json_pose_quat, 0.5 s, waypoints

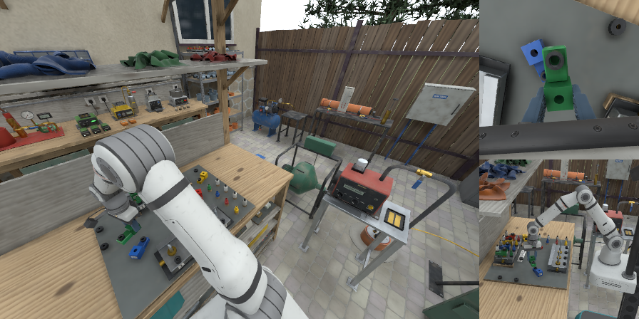R 559 226 119, 1 0 -100, 85 53 1, 35. Base. Camera -6 98 728, 65 -49 -58, -60 -80 0
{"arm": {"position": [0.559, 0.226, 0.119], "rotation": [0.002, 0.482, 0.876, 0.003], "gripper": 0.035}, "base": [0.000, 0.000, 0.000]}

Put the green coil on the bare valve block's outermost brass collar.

{"arm": {"position": [0.469, 0.171, 0.153], "rotation": [0.001, 0.874, 0.486, -0.001], "gripper": 0.025}}
